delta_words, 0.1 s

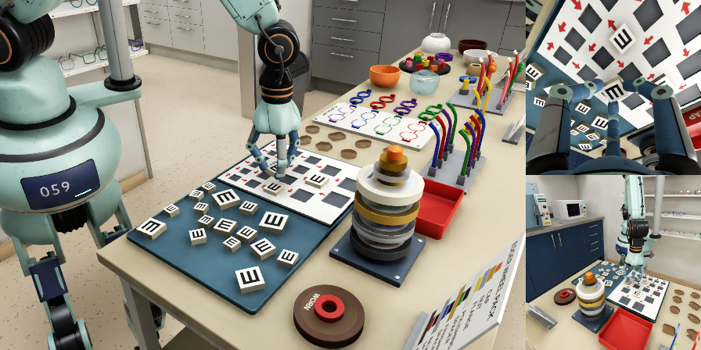R 20 429 728, -1 100 -1, 94 1 -33, 33, tips 0 -25 146, 20 12 146, -22 13 146. Base. Camera 485, -1 52 85, 100 2 0

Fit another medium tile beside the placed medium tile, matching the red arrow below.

R right 21 down 7 away 13 tipaway 1 ccw 10 close 15t500508497i491495496m510493496 B500500500
